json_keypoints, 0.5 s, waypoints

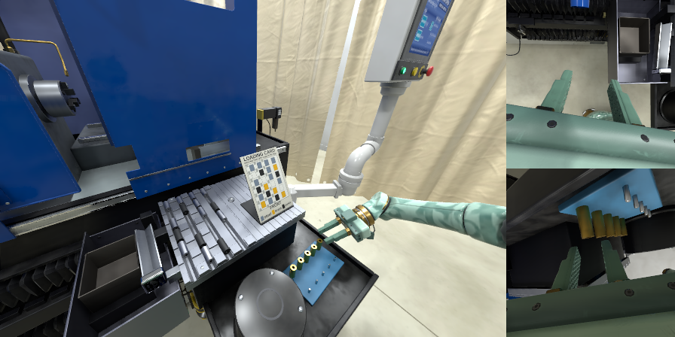R 498 -411 73, 19 86 -48, -98 21 0, 31. L 410 338 378, 50 0 -87, 0 -100 0, 50. Base. Head -23 29. Camera 232 -35 544, 81 -34 -48, -39 -92 0
{"right": {"points": [475.5, -513.6, 130.5, 522.7, -416.0, 73.0, 473.2, -405.1, 73.3]}, "left": {"points": [350.1, 337.2, 482.3, 410.2, 302.8, 378.3, 410.1, 372.8, 378.6]}, "base": [0.0, 0.0, 0.000], "head": [-0.399, 0.499]}

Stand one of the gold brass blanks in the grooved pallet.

{"right": {"points": [475.1, -513.0, 87.7, 522.7, -414.7, 31.9, 473.2, -403.8, 31.9]}, "left": {"points": [350.0, 337.3, 482.3, 410.0, 302.8, 378.3, 410.0, 372.8, 378.6]}, "base": [0.0, 0.1, 0.000]}
